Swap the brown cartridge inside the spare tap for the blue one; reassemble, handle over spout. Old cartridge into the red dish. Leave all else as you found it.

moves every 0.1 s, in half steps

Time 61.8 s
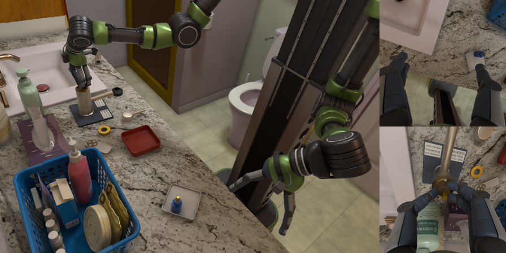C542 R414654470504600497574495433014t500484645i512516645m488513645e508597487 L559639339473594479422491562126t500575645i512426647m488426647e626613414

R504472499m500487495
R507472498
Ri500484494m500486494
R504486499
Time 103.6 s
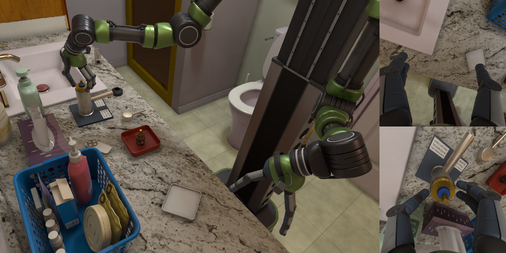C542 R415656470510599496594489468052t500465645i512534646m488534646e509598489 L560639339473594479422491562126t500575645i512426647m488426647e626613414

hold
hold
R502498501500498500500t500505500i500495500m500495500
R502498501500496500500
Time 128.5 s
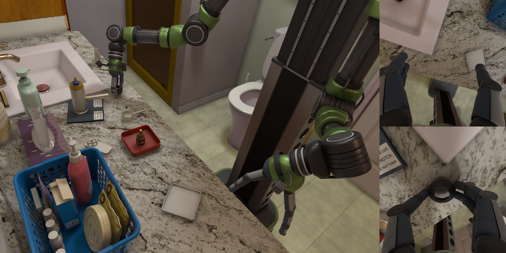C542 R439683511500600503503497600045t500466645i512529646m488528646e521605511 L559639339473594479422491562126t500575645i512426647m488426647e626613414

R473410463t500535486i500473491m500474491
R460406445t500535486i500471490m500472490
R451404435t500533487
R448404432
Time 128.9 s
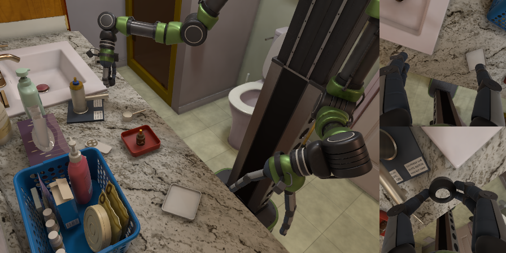C542 R432668501500600503503497600043t500468644i512529646m488528646e519604508 L560639339473594479422491562126t500575645i512426647m488426647e626613414

R448404432
R448404432
R448404432
R449404430
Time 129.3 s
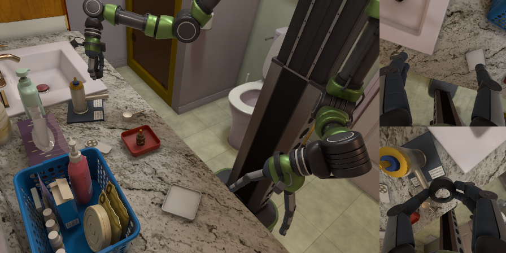C542 R423652490500600503503497600043t500468644i512529646m488528646e511600505 L560639339473594479422491562126t500575645i512426647m488426647e626613414

R448406428
R448416428
R447450429
R451488435
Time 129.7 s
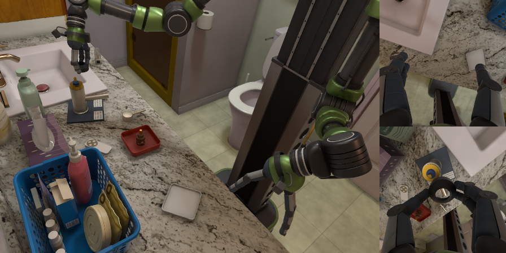C542 R413640478500600503503497600043t500468644i512529646m488528646e501593500 L560639339473594479422491562126t500575645i512426647m488426647e626613414

R465520451
R478528468
R491522484
hold
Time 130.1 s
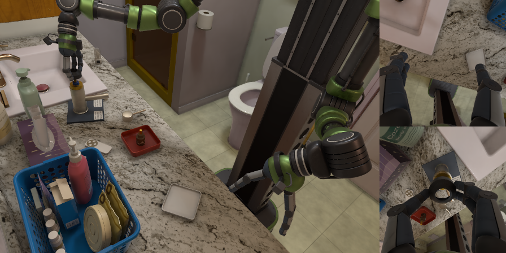C542 R409644472500600503503497600043t500468644i512529646m488528646e496588497 L559639339473594479422491562126t500575645i512426647m488426647e626613414

hold
hold
hold
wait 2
R503506503
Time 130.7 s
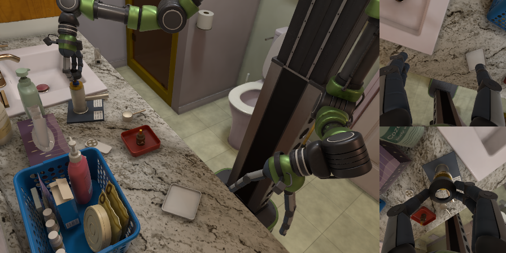C542 R409644472500600503503497600043t500468644i512529646m488528646e496588497 L560639339473594479422491562126t500575645i512426647m488426647e626613414

R504514506
R504524506
R505530504
R504532501
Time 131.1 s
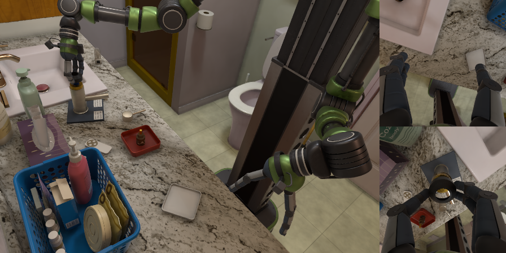C542 R409649473500600503503497600043t500468644i512529646m488528646e496589497 L560639339473594479422491562126t500575645i512426647m488426647e626613414

R504532501
R502528501
R503524499
R503520499
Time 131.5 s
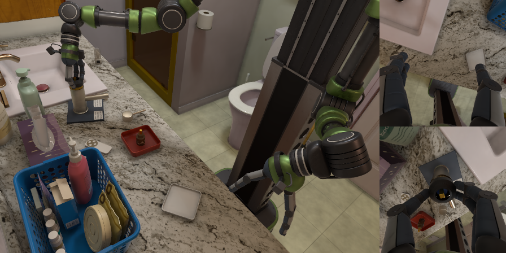C542 R409654473500600503503497600043t500468644i512529646m488528646e496588497 L560639339473594479422491562126t500575645i512426647m488426647e626613414

R503518499
R504518501
R502518501
R504522501
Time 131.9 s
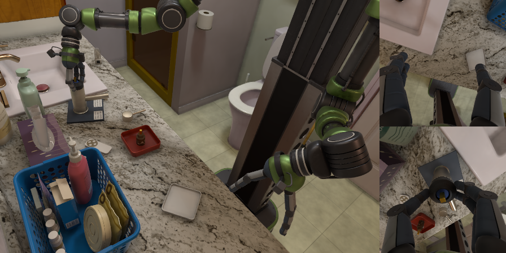C542 R409656472500600503503497600043t500468644i512529646m488528646e495588497 L560639339473594479422491562126t500575645i512426647m488426647e626613414

R504530501
R504536501
R504542501
R504542501
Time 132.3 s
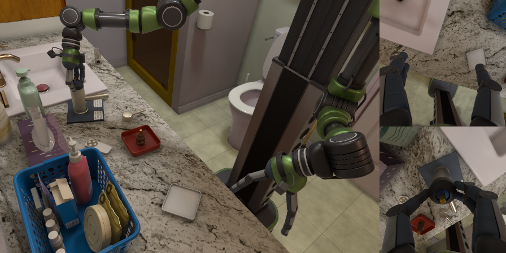C542 R409657472499600503503497600043t500468644i512529646m488528645e494586497 L561639339472594479422491562126t500575645i512426647m488426647e626613414

R504538501501498498500
R504528501
R504514501t500533488i500472492m500473492
R504502501
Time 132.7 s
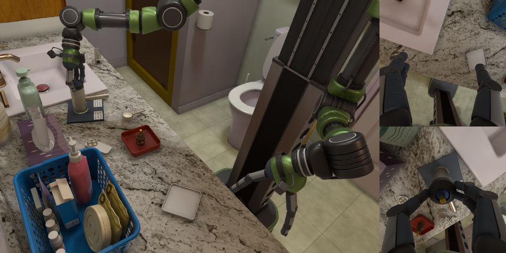C542 R409657473499600504503496600043t500468644i512528646m488528645e494587497 L560639339472594479422491562126t500575645i512426647m488426647e626613413

R504492501
R504492501
R506492502
hold
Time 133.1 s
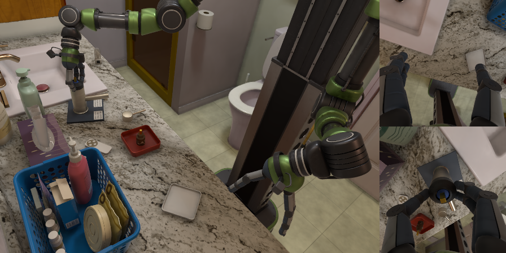C542 R409656472500600504502496600043t500468644i512529646m488528646e495588497 L559639339473594479422491562126t500575645i512426647m488426647e626613414

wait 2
R504492501t500526492i500479494m500479494
Rt500509498i500493498m500493498
R504490499t500499500i500501500m500501500
R504486499t500498500i500502500m500502500
R504476499t500498500i500503500m500503500
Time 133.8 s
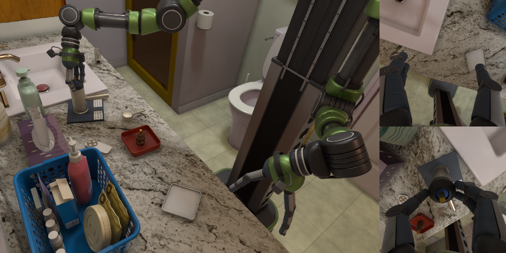C542 R409656473500600504502496600048t500465644i512530646m488529646e496588497 L559639339473594479422491562126t500575645i512426647m488426647e626613414

R504464499t500497500i500504500m500504500
R504442499t500492500i500510500m500511500
R509428499t500494501i500509500m500510500
R535444498t500497501m500507500
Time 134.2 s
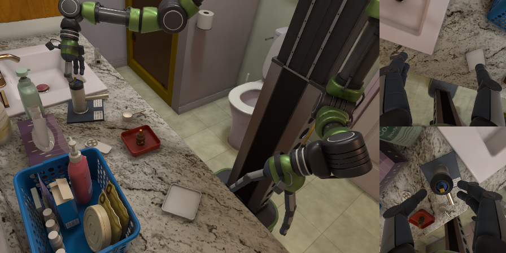C542 R409647473499600503502497600061t500459645i512538646m488537646e497589497 L560639339473594479422491562126t500575645i512426647m488426647e626613414

R569476493
R597516491501500498500i500501500
R610540489
R615554489
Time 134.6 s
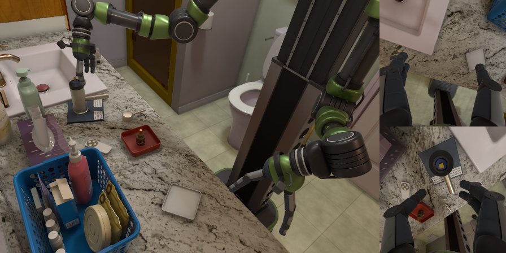C542 R422647471499600504502496600064t500459645i512540646m488540646e509599497 L560639339473594479422491562126t500575645i512426647m488426647e626613414

R617560488
R615564489
R610568489
R602576490503500499500
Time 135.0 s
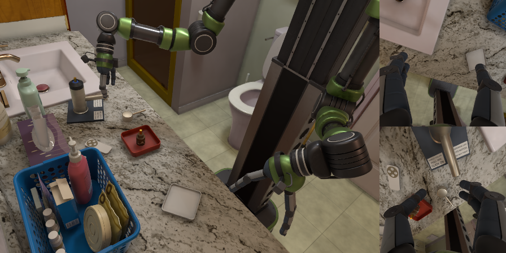C542 R442658469500600504502496600064t500459645i512540646m488540646e528608498 L560639339473594479422491562126t500575645i512426647m488426647e626613414

R593584491
R577590494
R561588497
R542572496
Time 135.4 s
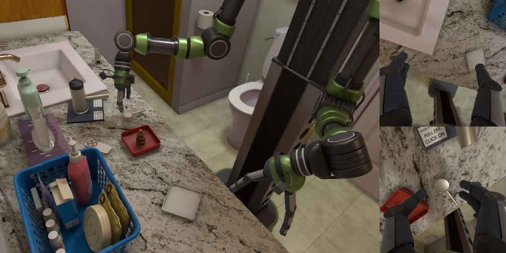C542 R455672468500600505502495600064t500459645i512540646m488540646e541611499 L560639339473594479422491562126t500575645i512426647m488426647e626613414

R526552499
R513530498
hold
hold
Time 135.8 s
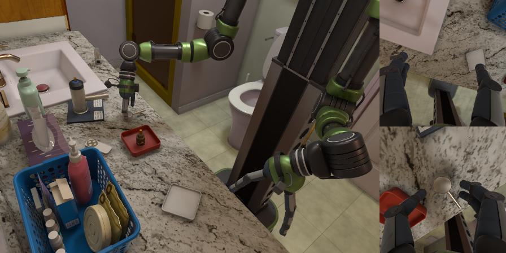C542 R459680468500600505502495600064t500459645i512540646m488540646e543612500 L560639339473594479422491562126t500575645i512426647m488426647e626613414

hold
R501498503
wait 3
R502506501t500504500i500496500m500496500
R501516503t500505500i500495500m500495500
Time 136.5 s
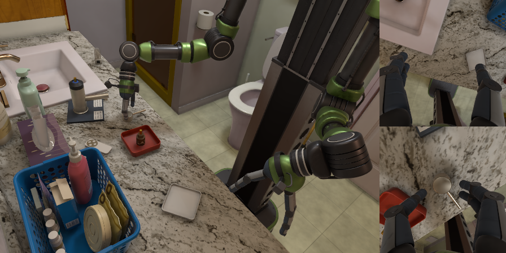C542 R459680468500600505502495600061t500460645i512539646m488538646e543612500 L560639339473594479422491562126t500575645i512426647m488426647e626613414

R501530503t500505500
R501538503t500505500i500495500m500495500
R501538503t500505500i500495500m500495500
R502530501t500505500i500495500m500495500
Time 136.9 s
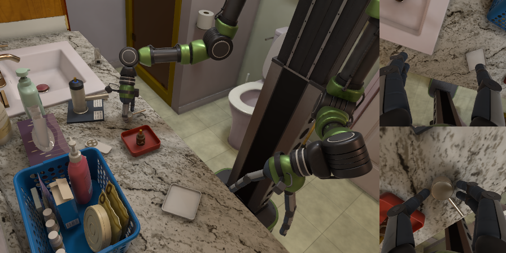C542 R459686468500600505502495600050t500466645i512533646m488533646e542612500 L560639339473594479422491562126t500575645i512426647m488426647e626613414

R504518501t500505500i500495500m500495500
Rt500505500i500495500m500495500
Rt500505500i500495500m500495500
R502500501t500505500i500495500m500495500
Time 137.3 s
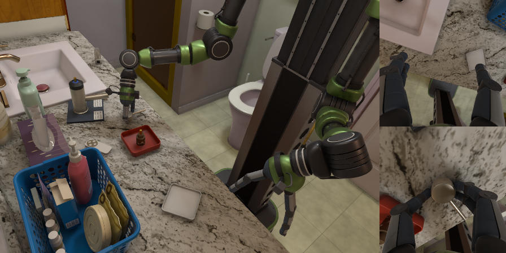C542 R459688468500600505502495600039t500471645i512529647m488527646e542612499 L560639339473594479422491562126t500575645i512426647m488426647e626613414

Rt500500501i500500501m500496500
R502498501t500499500i500501500m500496500
R502486501t500501500i500499500m500500501
R501470503t500515496i500488497m500491498
R496442501500504500500t500527490i500479494m500482494
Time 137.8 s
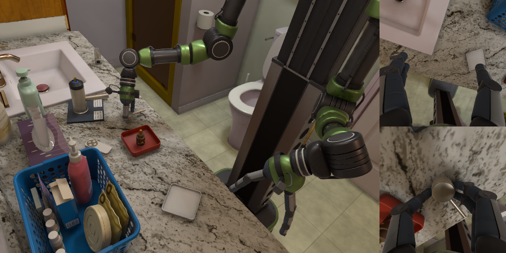C542 R459686468500600505502495600037t500473646i512528647m488525647e542612500 L560639339473594479422491562126t500575645i512426647m488426647e626613414

R490418503500508500500m500481493
R473396503500510500500t500525490i500478493m500480493
R457388506500512500500t500527488i500475491m500477491
R436390506500514500500t500530486i500472490m500475490
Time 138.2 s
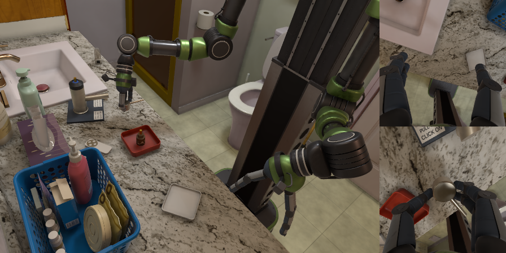C542 R455671468500600505507495600034t500475645i512528647m488525647e541611499 L560639339473594479422491562126t500575645i512426647m488426647e626613414

R421400507500514500500t500531485i500471489m500473489
R407406509500512500500
R403410509500512500500
R402412511500512500500
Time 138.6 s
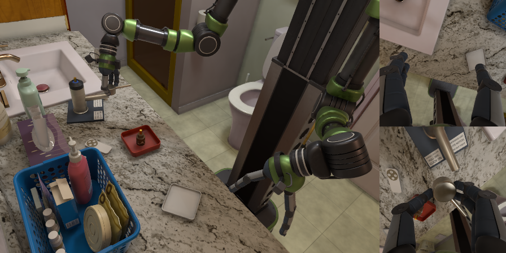C542 R440655470501600504515495599033t500476644i512528647m488525646e527608498 L560639339473594479422491562126t500575645i512426647m488426647e626613414

R404412512500512500500
R402414511500514500500
R400424510502514501500
R403458509502514501500
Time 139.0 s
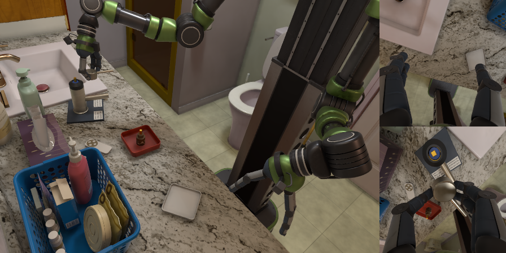C542 R423641471502600505523495597033t500476644i512528647m488525646e511600497 L560639339473594479422491562126t500575645i512426647m488426647e626613414

R412496508499514502500
R436522506499512502500
R462530505499508502500
R484522503
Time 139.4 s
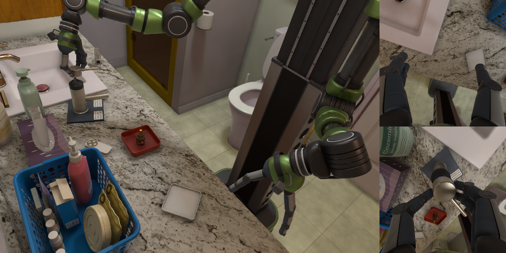C542 R410642472502600505530495595033t500476644i512528647m488525646e500592496 L559639339473594479422491562126t500575645i512426647m488426647e626613414

hold
hold
hold
hold
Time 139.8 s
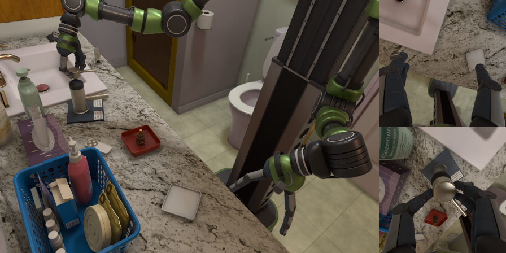C542 R409644472501600505530495595033t500476644i512528647m488525646e500592496 L560639339473594479422491562126t500575645i512426647m488426647e626613414

hold
hold
R503498497505502498500
R504498495510504495500
R502500494513506494500
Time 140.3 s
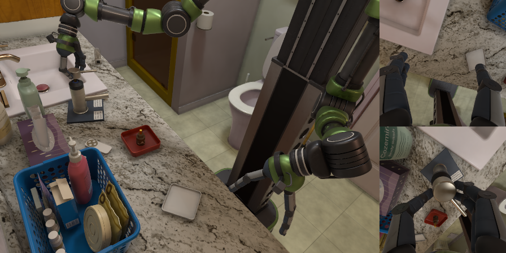C542 R409644472503600507531493595033t500476644i512528647m488525646e499591496 L560639339473594479422491562126t500575645i512426647m488426647e626613414

R504504495510504495500
R503508497
R503512499
R502512501t500530487
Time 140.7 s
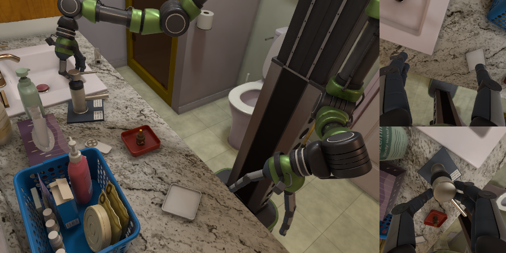C542 R409646471505599511532488594033t500476644i512528647m488525646e498590494 L560639339473594479422491562126t500575645i512426647m488426647e626613414

R502510501
R504506501
hold
hold
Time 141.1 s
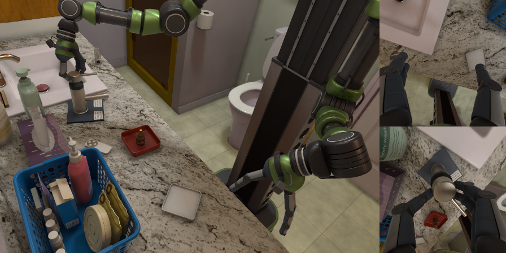C542 R409647472505599511532488594033t500476644i512528647m488524646e498590494 L560639339473594479422491562126t500575645i512426647m488426647e626613414

hold
R504498501
hold
hold
R506498502
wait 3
R504506501
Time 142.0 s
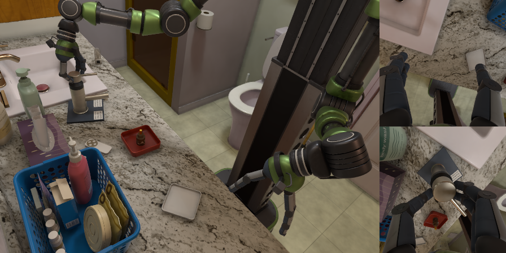C542 R409647472505599511532488594033t500476644i512528647m488524646e499591494 L560639339473594479422491562126t500575645i512426647m488426647e626613414

R504516501
R506524502
R506530502
R506538502
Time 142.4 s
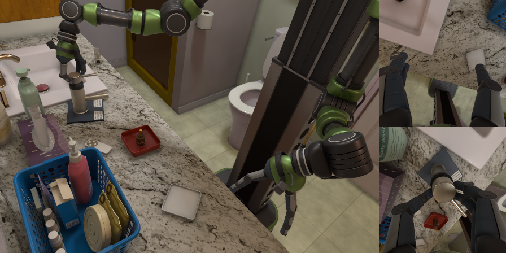C542 R409649472504599511533488594033t500476644i512528646m488524646e498590494 L560639339472594479422491562126t500575645i512426647m488426647e626613414

R506544502t500532485i500473491m500475491
R506546502
R505542504
R505530504
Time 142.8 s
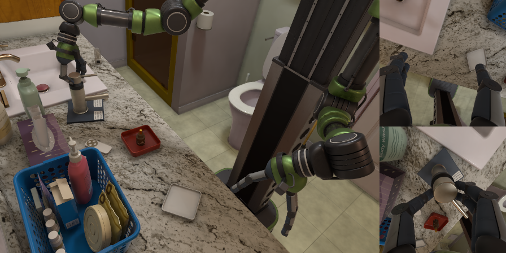C542 R409649471503599512533488594033t500477643i512530646m488526646e498589494 L561639339472594479422490562126t500575645i512426647m488426647e626613413

R504516506
R504504506
R504494506
R507492505
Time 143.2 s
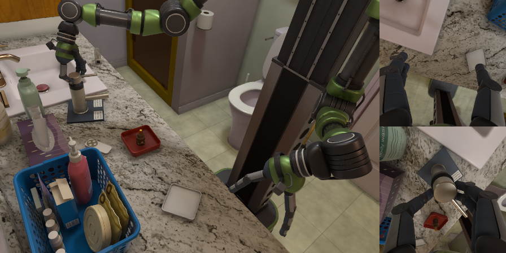C542 R409649471505599512532487594033t500477644i512529646m488525646e498590494 L559639339473594479422491562126t500575645i512426647m488426647e626613413

hold
R505494504
hold
hold
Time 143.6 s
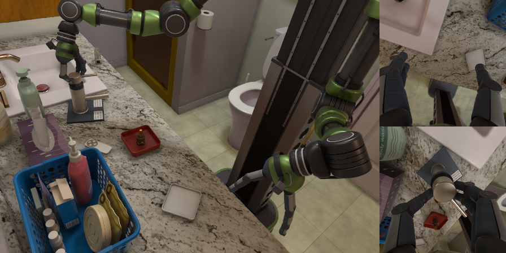C542 R410649471505599512532487594033t500476644i512528646m488524646e499591494 L559639339473594479422491562126t500575645i512426647m488426647e626613414

hold
Rt500517494i500486497m500487496
R503492503t500501500i500500501m500500501
Rt500499500i500501500m500502500
R504490501t500498500i500503500m500503500
R504480501t500498499i500504499m500504499
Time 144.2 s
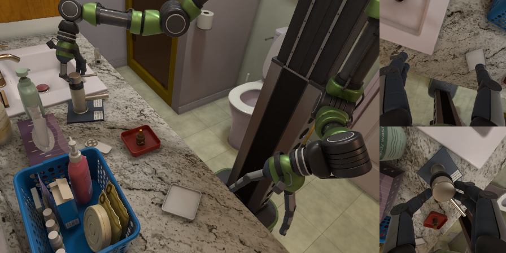C542 R410648472505599511532488594039t500472645i512529646m488526647e499591494 L560639339473594479422491562126t500575645i512426647m488426647e626613414

R504468501t500493500i500508500m500509500
R506450502t500482500i500516500m500517500
R512436502499500502500t500479500i500517500m500519500
R524432505494500511500t500485500i500512500
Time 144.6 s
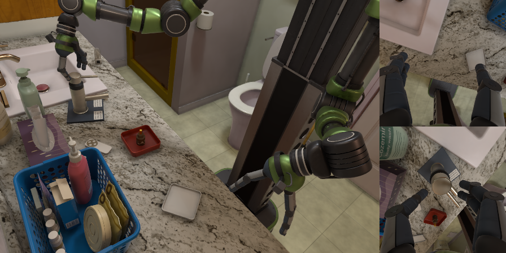C542 R410641472504599511533488594066t500458645i512543646m488540647e499591495 L560639339473594479422491562126t500575645i512426647m488426647e626613414

R540438508489500524500t500493500m500508500
R555446512484500532500
R563450515482498536500
R567452514482498538500
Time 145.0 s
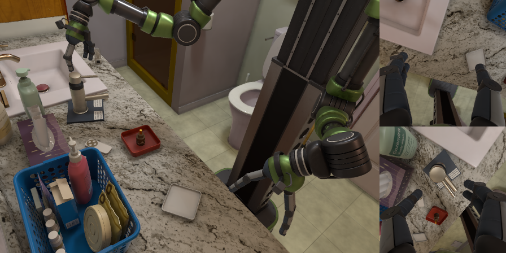C542 R417631473488599503533501594080t500451645i512548646m488548647e512600498 L560639339473594479422491562126t500575645i512426647m488426647e626613414

R564454513482498536500
R555462512486498531500
R542470509489498524500
R526482505493500514500
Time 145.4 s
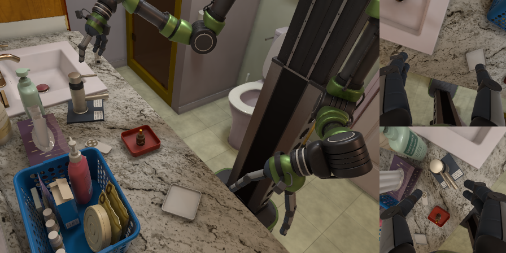C542 R426624475470595495530515594080t500451645i512548646m488548647e528608501 L560639339473594479422491562126t500575645i512426647m488426647e626613414

R512490502495500507500
hold
hold
hold
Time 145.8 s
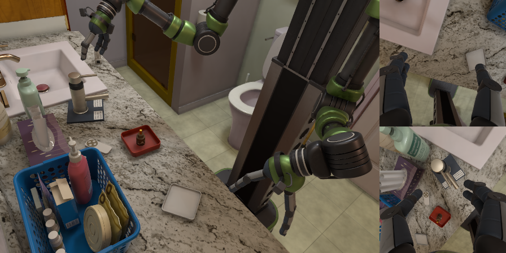C542 R427623475467594493530518594080t500451645i512548646m488548647e530609501 L560639339473594479422491562126t500575645i512426647m488426647e626613414

hold
hold
hold
hold
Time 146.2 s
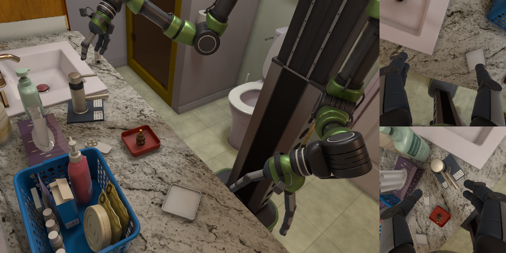C542 R427623475467594493530518594080t500451645i512548646m488548647e530609501 L560639339473594479422491562126t500575645i512426647m488426647e626613414

hold
hold
hold
hold
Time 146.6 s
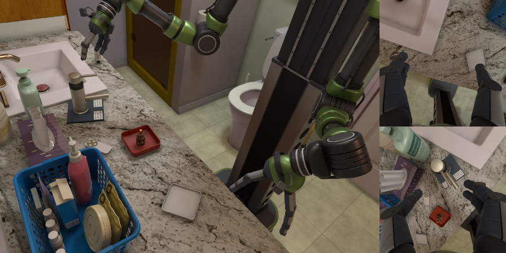C542 R427623475467594493530518594080t500451645i512548646m488548647e530609501 L560639339473594479422491562126t500575645i512426647m488426647e626613414

done
